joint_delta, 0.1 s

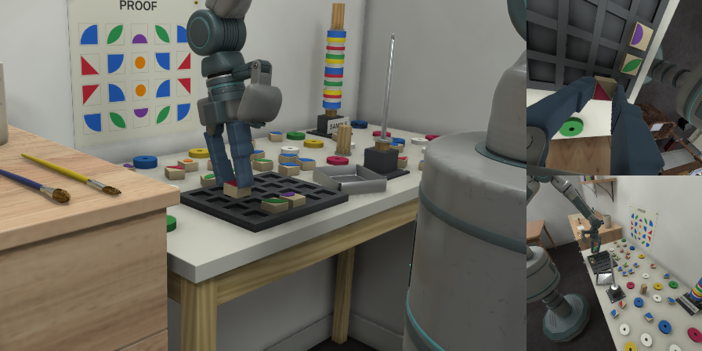R joints 5 48 102 1 46 -88, 506 -40 68, -29 4 -96, -95 13 29, 31. Torso joints 229. Base. Camera -76 704 348, 56 -78 -28, -80 -60 4

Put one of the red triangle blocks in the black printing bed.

R499510496501494500490
